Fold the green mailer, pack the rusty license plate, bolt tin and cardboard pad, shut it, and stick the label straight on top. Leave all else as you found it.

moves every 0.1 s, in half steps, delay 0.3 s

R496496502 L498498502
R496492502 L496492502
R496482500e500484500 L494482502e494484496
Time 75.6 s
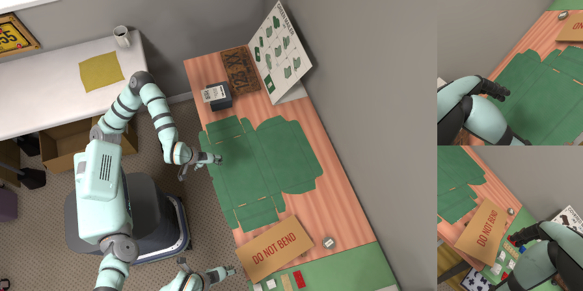C567 R481776251500600500597500525081t513490603i518589604m503590605e396733205 L471776348500600500403500475081t513510603i518411604m503410605e415722409

R494470500500500498500e500468500 L494468500500500498500e490470494
R492458500e502460496 L494458500e488460492
R494450502e506460494 L494452502e488458494
R496446502e508462492 L496448502e488458494
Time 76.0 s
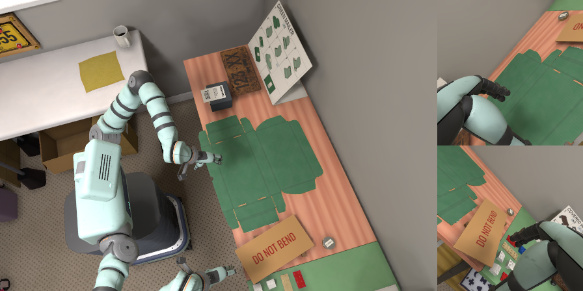C567 R481773251501600500597499525081t513490603i518589604m503590605e395729205 L471772348500600500403500475081t513510603i518411604m503410605e413718408

R498452502e508464492 L498452502e490458494
R500456502e508466492 L500456502e492460494
R498458502e508468490 L500460502e492462494
R498458502e508470490 L498458502e492462494
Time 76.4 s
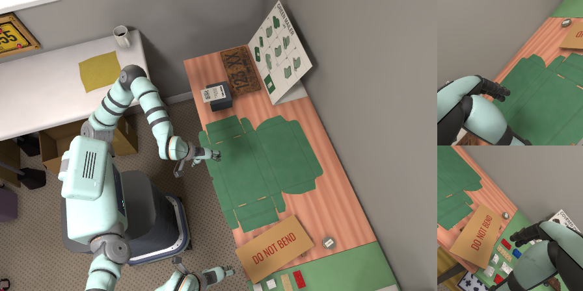C567 R480763251501600500597499525081t513490603i518589604m503590605e395722204 L471763348501600500403501475081t513510603i518411604m503410605e411710407

R498460500e508472490 L496460502e494464496
R496460500e508474490 L496460502e494464496
R498460502e510474490 L498462502e494464496
R498460504e510474490 L498462502e496464496
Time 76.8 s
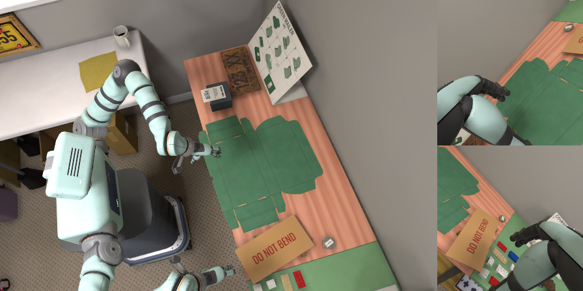C567 R481754251501600500597499525081t513490603i518589604m503590605e397715203 L471754348500600500403500475081t513510603i518411604m503410605e409701405

R498458502e510476490 L498458502e496462496
R498458502e510476490 L498458502e496462496
R498460502e510474492 L498460502e496462496
R498458500e506466496 L500458502e496462496
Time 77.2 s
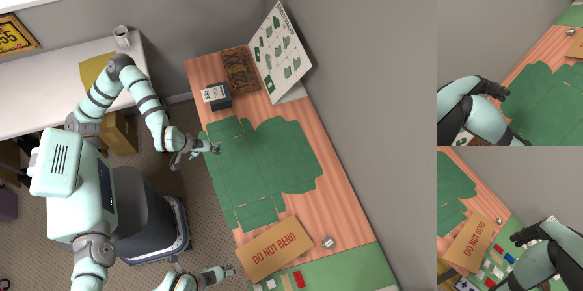C567 R481745251501600500597499525081t513490603i518589604m503590605e399708201 L471745348500600500403500475081t513510603i518411604m503410605e407693405

R498456500e498452504 L500458504e498462496
R498460502e494440510 L498462504e498464496
R496470504500500500500e494440510 L498470502e502468496
R498480504e496456508 L498482502e504478498
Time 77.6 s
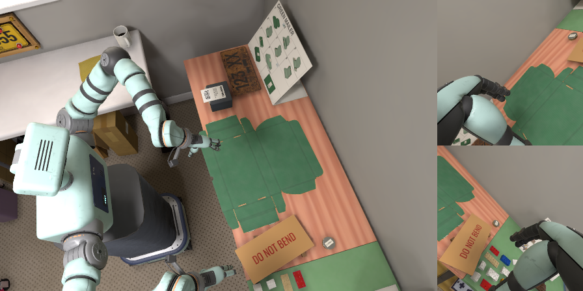C567 R481736251501600500597499525081t513490603i518589604m503590605e400702199 L471736348500600500403500475081t513510603i518411604m503410605e406684404

Re500478506 L498492502
L498498502500500502500
hold
R496494502500500500500
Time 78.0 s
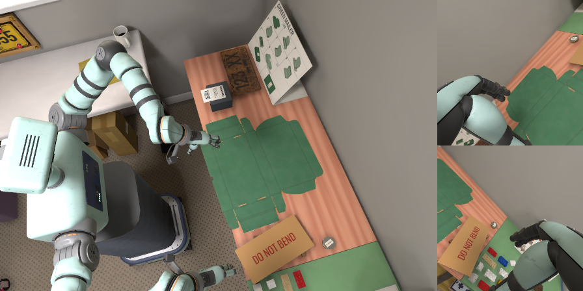C567 R481731251500600500597500525081t513490603i518589604m503590605e399689201 L471731348500600500403500475081t513510603i518411604m503410605e406677403

hold
R494494502 E502503
E514520
E532545
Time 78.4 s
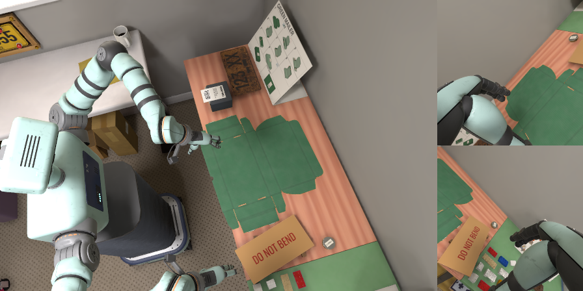C567 R482732251500600500597500525081t513490603i518589604m503590605e399689202 L472732348499600500403499475081t513510603i518411604m503410605e406677403

E546564
E545564
E531543
hold
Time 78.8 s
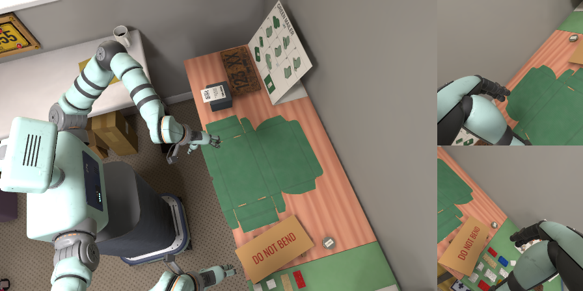C567 R481732251500600500597500525081t513490603i518589604m503590605e399689202 L471732348499600500403499475081t513510603i518411604m503410605e406677403

hold
hold
hold
hold
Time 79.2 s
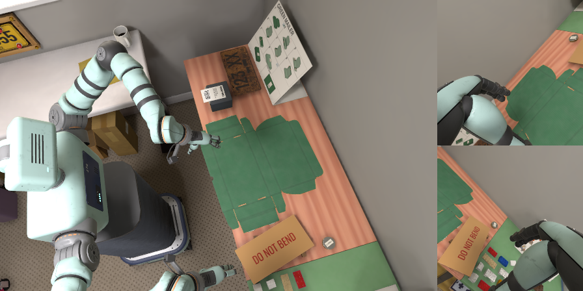C567 R481732251500600500597500525081t513490603i518589604m503590605e399689202 L472732348499600500403499475081t513510603i518411604m503410605e406677403

hold
B501500500
B508501501
B521502502
B534504502
B544505503
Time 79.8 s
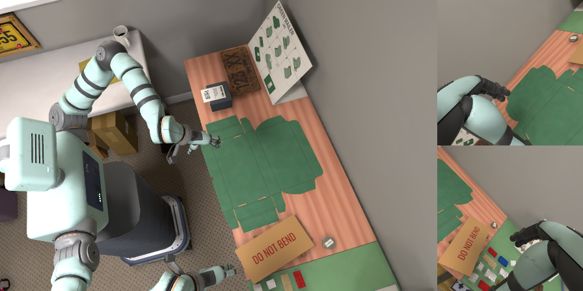C567 R481731251500600500597500525081t513490603i518589604m503590605e399689202 L472731348500600500403500475081t513510603i518411604m503410605e406677403

B551505504
B555506504
B554506504
R492494500 B549505503
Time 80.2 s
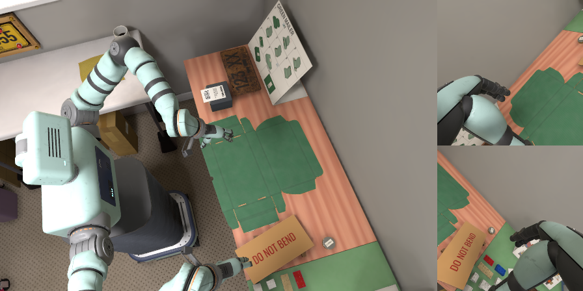C567 R500731259500600500597500526081t513490603i518589604m503590605e419689209 L489732356500600500403500474081t513510603i518411604m503410605e424677411

B540504503
B528503502
B515502501
hold
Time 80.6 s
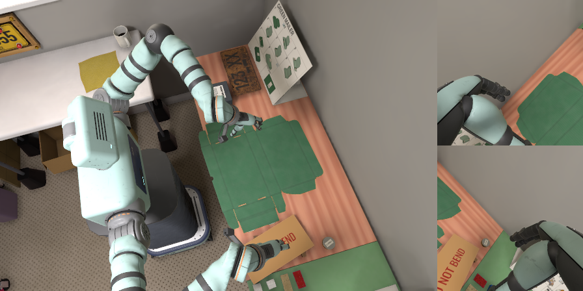C567 R521732268500600500596500527081t513490603i518589604m503590605e436689216 L509732365499600500404499473081t513510603i518411604m503410605e439677417

hold
hold
hold
hold
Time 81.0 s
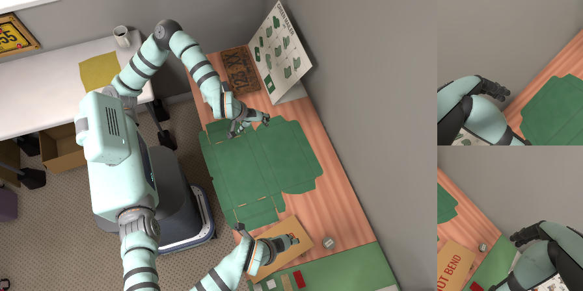C567 R526731270500600500596500527081t513490603i518589604m503590605e443690218 L513732367499600500404499473081t513510603i518411604m503410605e446676421

hold
hold
hold
hold
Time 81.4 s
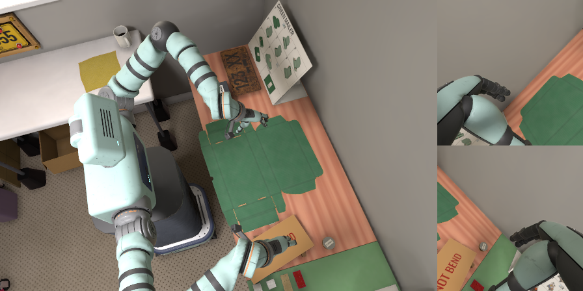C567 R525732270500600500596500527081t513490603i518589604m503590605e443689219 L513731367499600500404499473081t513510603i518411604m503410605e446677420

hold
R499498498
R508504494501498496500
R518510488504496493500e511536482
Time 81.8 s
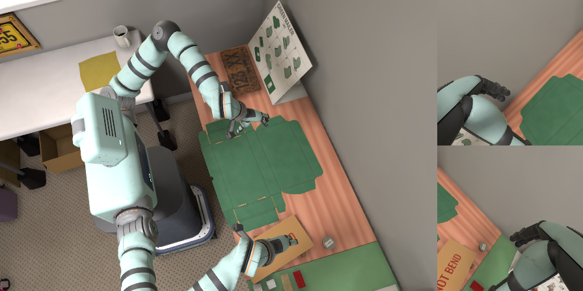C567 R525731270500600500596500527081t513490603i518589604m503590605e443689219 L513731367500600500404500473081t513510603i518411604m503410605e446677421

R528516481505496491500e517552476 L499498502
R536524477507496490500e523570471
R541536474508494486500e525588470
R546550471509496484500e529606473
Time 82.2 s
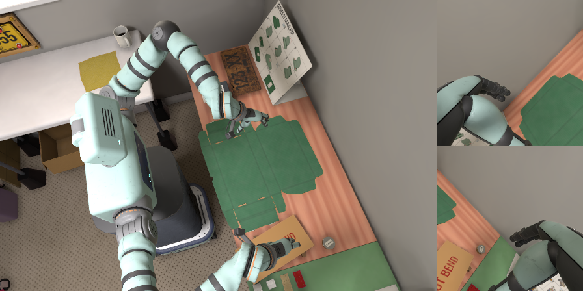C567 R528733268504600502596496529081t513490603i518589604m503590605e444693217 L513732367499600500404499473081t513510603i518411604m503410605e446677420

R551562481509494484500e534622483
R555578491507494483500e537634496 Le503502497
R557594506506496485500e540642513
R554604523506496485500e536646529
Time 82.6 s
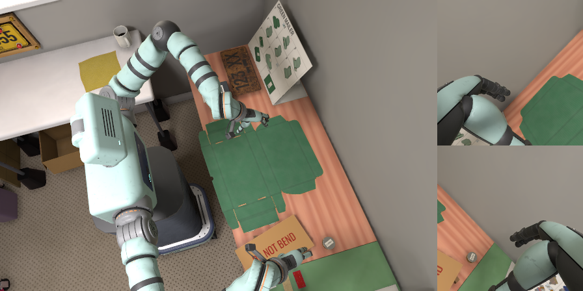C567 R541745261515598510593483532081t513490603i518589604m503590605e452719210 L513731366500600500404500473081t513510603i518411604m503410605e446677421

R546614542504494487500e534648549
R538616563501494490500e531644567
R531612582500494492500e527632582
R522606600500492492500e521618595
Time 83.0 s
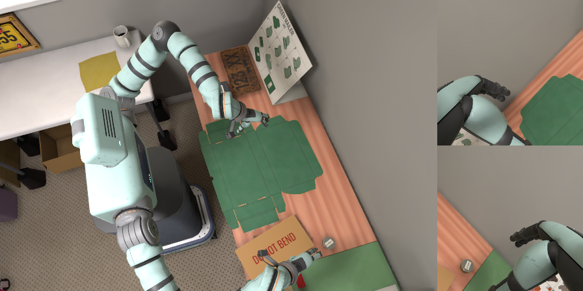C567 R553769265524596516589472535081t513490603i518589604m503590605e460751216 L513732367499600500404499473081t513510603i518411604m503410605e446677421

R510596611498490493500e513602601
R502580617498490493500e509586602
R495566615497490495500e504568597
R491550606497490495500e502552588
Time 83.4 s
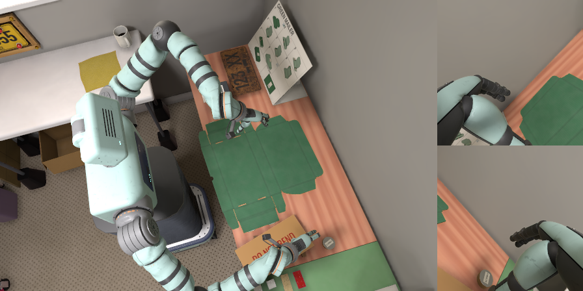C567 R559791283527595517586468539081t513490603i518589604m503590605e464771230 L513731367500600500404500473081t513510603i518411604m503410605e446677421

R487534590499492496500e500538575
R486524571499494498500e498526558
R490512549499496498500e499514539
R493502525e500506521
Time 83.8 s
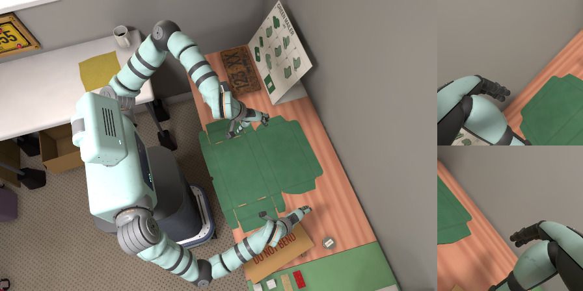C567 R558805306529594518582466546081t513490603i518589604m503590605e465787251 L513732367499600500404499473081t513510603i518411604m503410605e446677420

R495498509500498500500e502502507
hold
hold
hold
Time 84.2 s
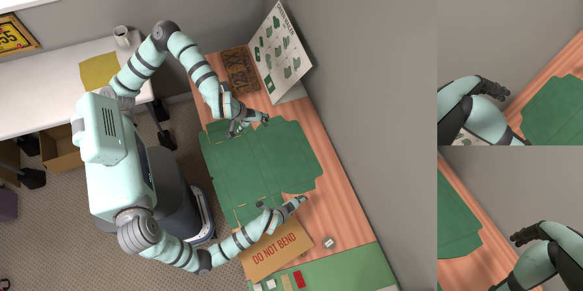C567 R557808315529594518580466549081t513490603i518589604m503590605e464791260 L513731367499600500404499473081t513510603i518411604m503410605e446677420

hold
hold
R496494501
R496492501
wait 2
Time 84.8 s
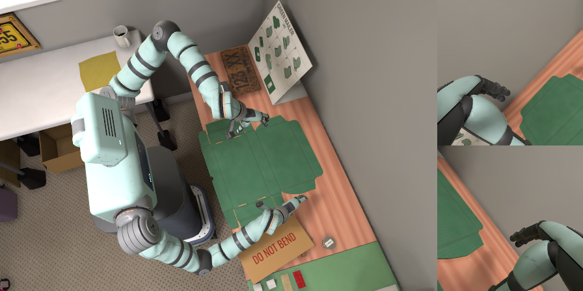C567 R557808315529594518580466549081t513490603i518589604m503590605e464791260 L513731367499600500404499473081t513510603i518411604m503410605e446677420

hold
L498500499
L499506496499506502500
L499516487499514502500e519526507
L502526478497522503500e528542512
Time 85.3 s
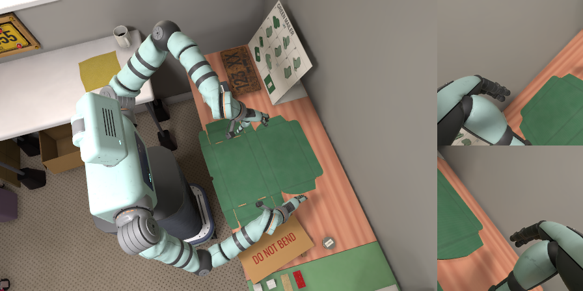C567 R557808315529594518580466549081t513490603i518589604m503590605e464791260 L513732367499600500404499473081t513510603i518411604m503410605e446677420

L504534470495528503500e533556516
L506540464491534502500e536572519
L507542460489540501500e537590525
L508544463486542498500e536608527
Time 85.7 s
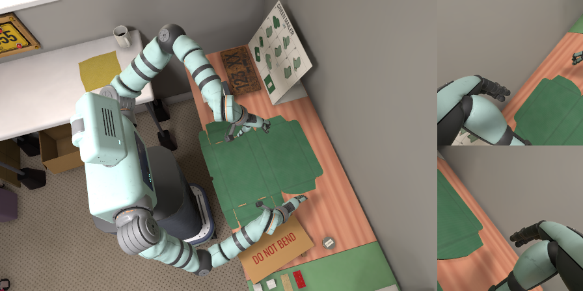C567 R557808315529594518580466549081t513490603i518589604m503590605e464791260 L514736363497600499401497485081t513510603i518411604m503410605e450682422

L511542468481540493500e530622527
L516538480479538488500e517634530
L522536496478532483500e504644530
L531534517477524479500e491650524
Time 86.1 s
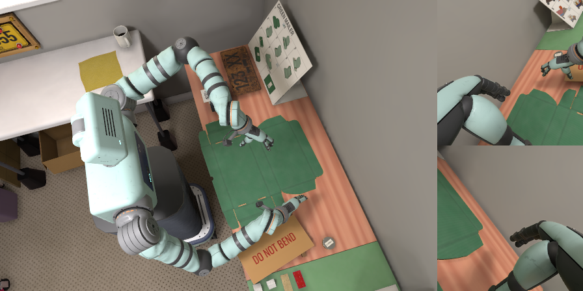C567 R557808315529594518580466549081t513490603i518589604m503590605e464791260 L516746354496600491401497516081t513510603i518411604m503410605e458700426

L536536541478514475500e473656522
L541546570481502472500e455656519
L539558598485492473500e438650512
L532572623493484475500e426642506
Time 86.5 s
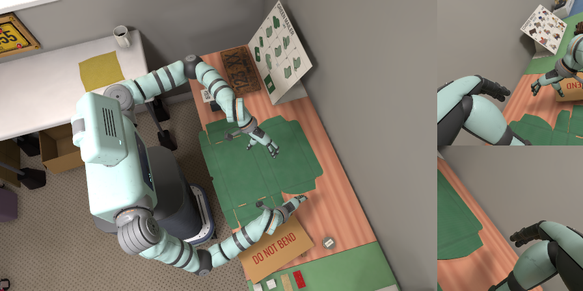C567 R557808315529594518580466549081t513490603i518589604m503590605e464791260 L524756355508596473409518536081t513510603i518411604m503410605e457739433

L518586642500476479500e415628499
L503598652506472485500e408612493
L484604658513470491500e408594488
L467606653516468496500e410580487
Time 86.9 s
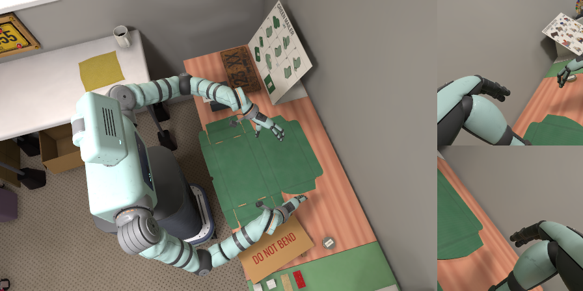C567 R557808315529594518580466549081t513490603i518589604m503590605e464791260 L532769377526591468410535527081t513510603i518411604m503410605e446763435

L454600639519470499500e417564485
L447590620520476504500e426548483
L449572598515480504500e440534485
L457554571513484506500e458524488
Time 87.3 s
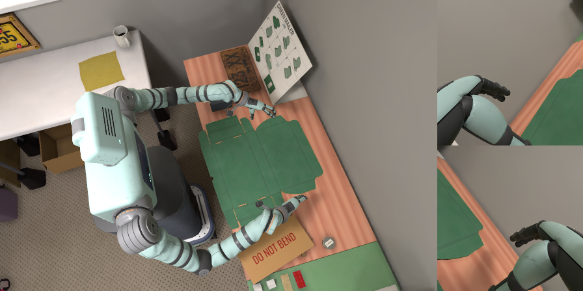C567 R557808316529594518580466549081t513490603i518589604m503590605e464791260 L528792411537592483408539510081t513510603i518411604m503410605e426785434

L469534543509490505500e475514493
L486512519e491506495
L497500503502498501500e501502498
hold
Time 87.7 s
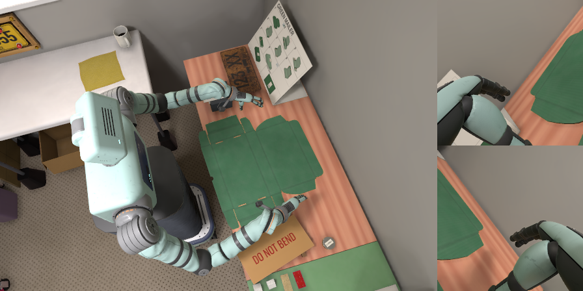C567 R557808316529594518580466549081t513490603i518589604m503590605e464791260 L518807432535594498406535502081t513510603i518411604m503410605e411793431

hold
hold
hold
hold
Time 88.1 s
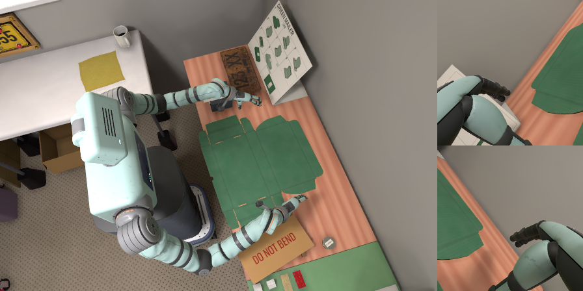C567 R557808316529594518580466549081t513490603i518589604m503590605e464791260 L517808433534594500406534501081t513510603i518411604m503410605e410794430

L496492499
hold
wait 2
R498520499 L499520498
R498544499 L497544497
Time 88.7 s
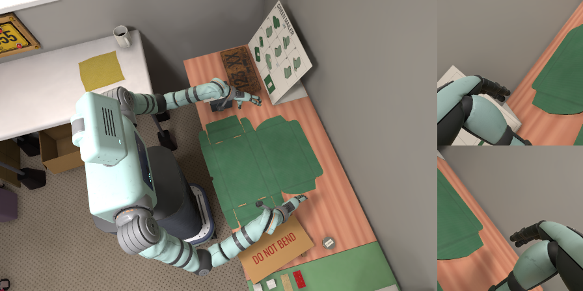C567 R557808316529594518580466549081t513490603i518589604m503590605e464791260 L517808433534594500406534501081t513510603i518411604m503410605e410794430

R498556499 L496556499
R498554499 L498554499
R498534499 L498534499
hold
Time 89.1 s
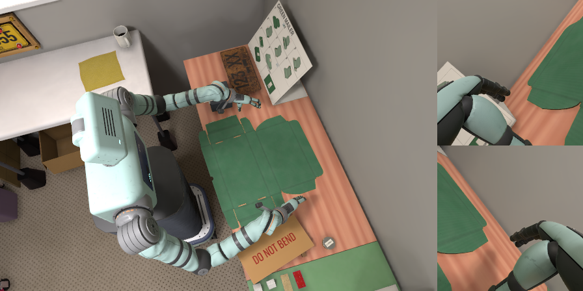C567 R557816316529594518580466549081t513490603i518589604m503590605e462792261 L517816433534594500406534501081t513510603i518411604m503410605e408795429

hold
R496496499
R496500499 L498500499
R498516499 L500516500
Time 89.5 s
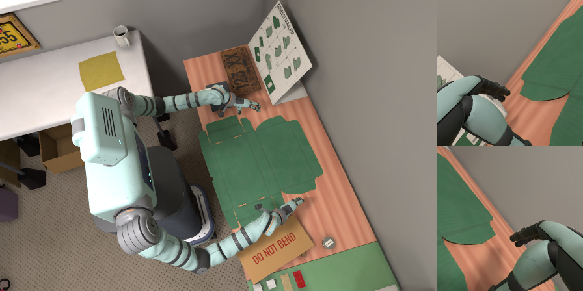C567 R557821316529594518580466549081t513490603i518589604m503590605e462793261 L517821433534594500406534501081t513510603i518411604m503410605e408796428

R498532499 L502532501
R498536499 L502536501
R498532501 L502532501
R498522501 L499524502
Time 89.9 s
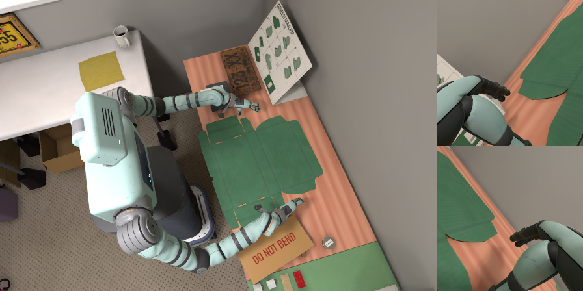C567 R557825315529594518580466549081t513490603i518589604m503590605e461793261 L517825433534594500406534501081t513510603i518411604m503410605e408796427

R498514499 L498516501
R498506499
R498504499
L498504499
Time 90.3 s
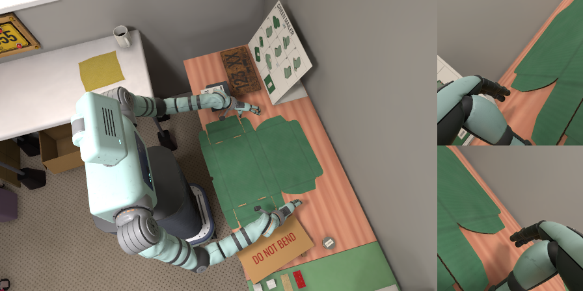C567 R557831316529594518580466549081t513490603i518589604m503590605e461794262 L518830433534594500406534501081t513510603i518411604m503410605e408796427

hold
R498502499 L499504498t500502499
R489500503 L494500492
R479496507 L485496485
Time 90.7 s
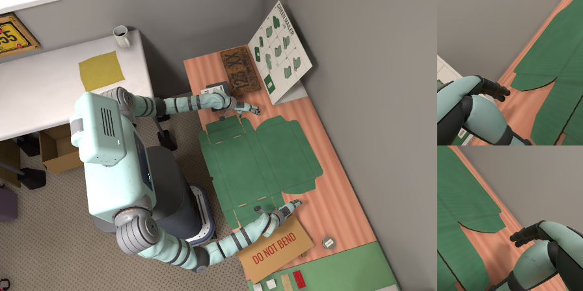C567 R557831316529594518580466549081t513490603i518589604m503590605e461794262 L518831433534594500406534501081t513509604i518411604m503410605e409796427

R470494504t502498499 L468496489t502503499
R461494497 L455496496t503502500
R452494493t502498499 L454496500t502502500
R448496492501500498500 L462494502
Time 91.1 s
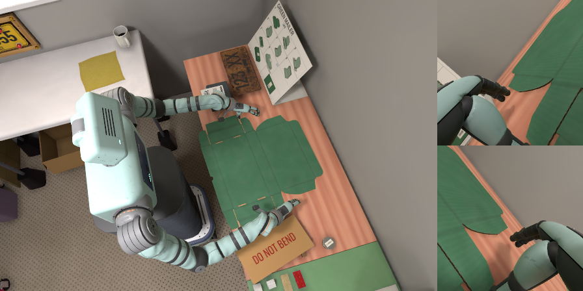C567 R554831317528594517580467549081t512490603i518589604m503590605e459795262 L516830431534594500406534501081t511510603i518411604m503410605e407797426

R448498494t500499500 L481478503
R448498494t500499500 L493460502t500499500e499496504
R456498494 L487448494498504499500t499499500e492496508
R464498494 L469448483498510499500e475494516
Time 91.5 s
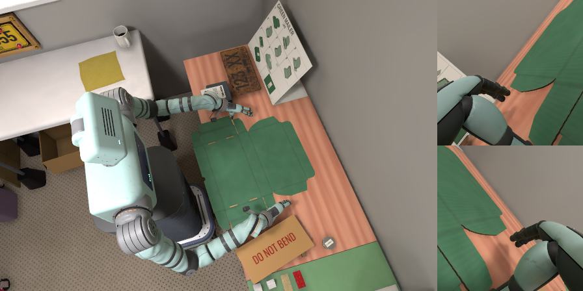C567 R544830315530594518580466549081t513489603i518589604m503590605e451798260 L507830432534594500406534501081t514512603i518411604m503410605e398799426

R468498495t501500500 L445464468499518498500e449496517
R472494496t501500500 L425484456499522496500e429494515
R485478496 L418494452499524496500e422488518
R499456496501502502500t500499500 L417494449499526498500e422482518
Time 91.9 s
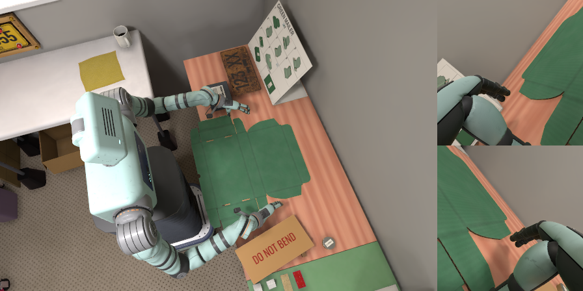C567 R535830314530594518580466549081t513489603i518589604m503590605e442801257 L503820429535594497406535506081t513511603i518411604m503410605e395798428

R502442499504508509500 L417494449499526498500
R496436505510514517500 L419494450499526498500
R491440510515524529500t500501500 L419496450499526498500
R485448515518532538500 L419496450497524497500
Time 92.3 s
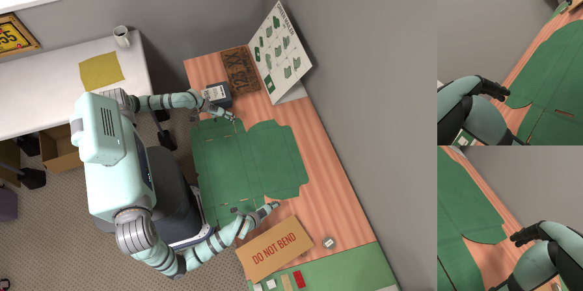C567 R532822313527595518582467546081t513489603i518589604m503590605e440801257 L483818417536593490411538524081t513511603i518411604m503410605e374794432

R483454516520534541500 L419494450497524497500e434462513
R484456514520534541500e532496542 L422496453499524498500e443462511
R484458514519534543500e542488520 L452496470498516499500
R486458513519534543500e546484513 L484498489
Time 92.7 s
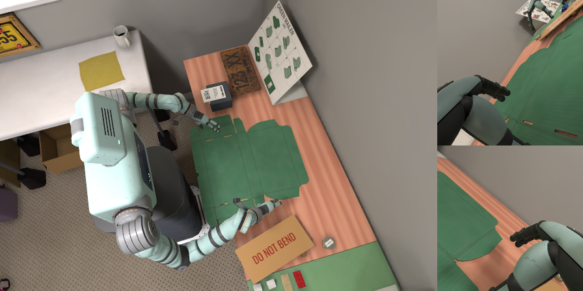C567 R530812316510596526595483527081t513490603i518589604m503590605e443802264 L467817407536592484416540538081t513511603i518411604m503410605e363789435

R486458513521534543500e545482509
R487462511520532539500e537486517
R492476506510520524500
hold
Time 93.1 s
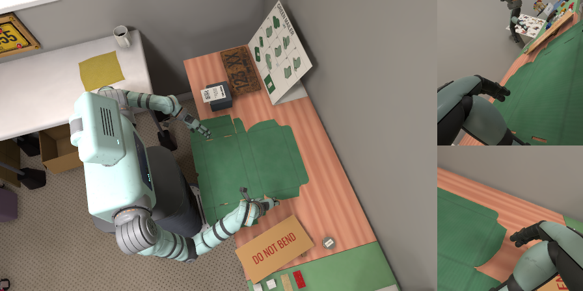C567 R525803320488590541599513501081t513490603i518589604m503590605e451800271 L459817402535591479421541545081t513511603i518411604m503410605e355783436

hold
R497498497
hold
hold
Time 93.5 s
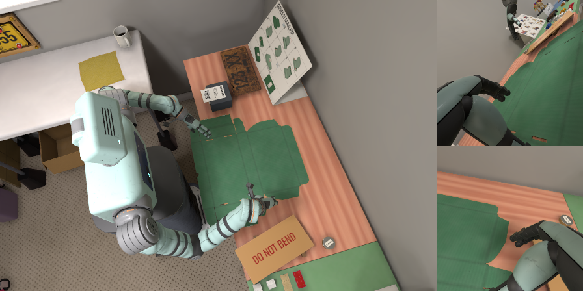C567 R524799322481585549596527490081t513490603i518589604m503590605e456798273 L459817402535591479421541545081t513511603i518411604m503410605e355783437

hold
hold
hold
hold
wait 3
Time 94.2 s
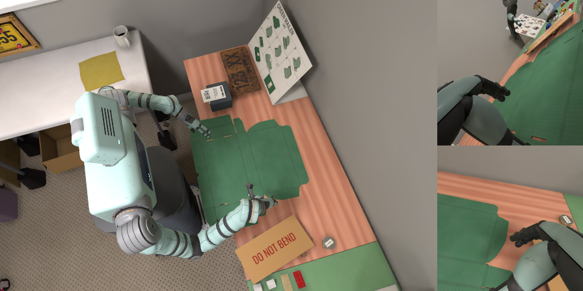C567 R524799321481585549596527490081t513490603i518589604m503590605e456798273 L459817402535591479421541545081t513511603i518411604m503410605e355783437

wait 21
Lt508495502i500497499m500499500
Lt533475501i501490495m500490498
Lt549450489i503477486m500480495
Lt541429471i504473480m500469486
Lt508424460m500472483
Lt486445467i502489490m500485490
Lt487475484i501495495m500493494
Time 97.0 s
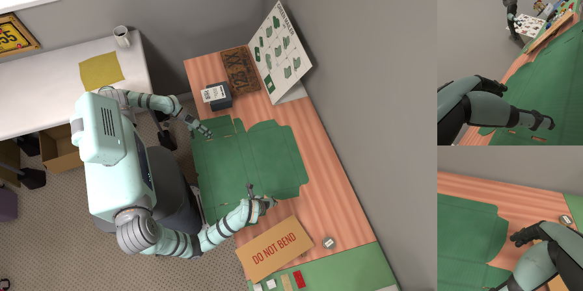C567 R524799321481585549596527490081t513490603i518589604m503590605e456798273 L459817402535591479421541545064t561468595i520393594m503391600e355783437

Lt491493498i501499499m500501501
Lt495503507i501507506m500525514
Lt489509512i502513511m501572509
Lt482514513i502522515m501587474
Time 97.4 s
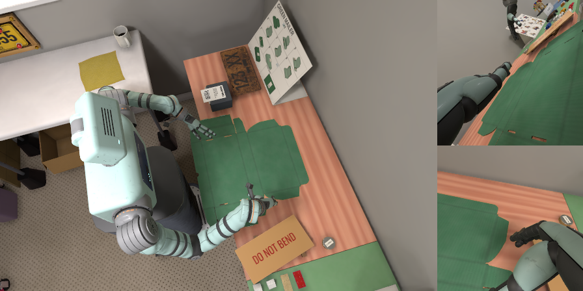C567 R524799321481585549596527490081t513490603i518589604m503590605e456798273 L459817402535591479421541545026t553417564i522382585m503375589e355783437

Lt480513508m501563451
Li500513506
Lt492505502i500506502
Lt497502500m500500494
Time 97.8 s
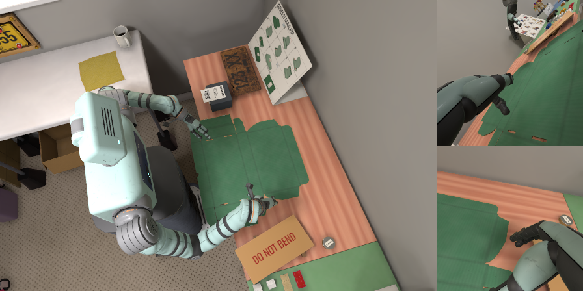C567 R524799321481585549596527490081t513490603i518589604m503590605e456798273 L459817402535591479421541545000t539427578i524399598m504457587e355783437

Lt499502501
Lt500502500
R501496498502500501500 L499498498m500500499
R507502496508510515500e511494497 L491516473502510501500
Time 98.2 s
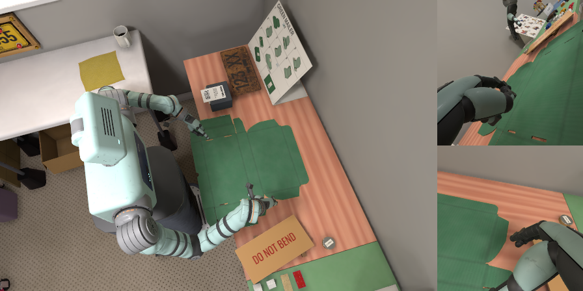C567 R524799321481585549596527490081t513490603i518589604m503590605e456798273 L459817402535591479421541545000t527433579i524408602m504466555e355783437

R521508491516524532500e529484487 L478540440502526501500
R529510487522532541500e532482490 L472554422501534502500
R531512486523534544500 L473558418503536503500
R530512488523534542500 L474554430503528503500
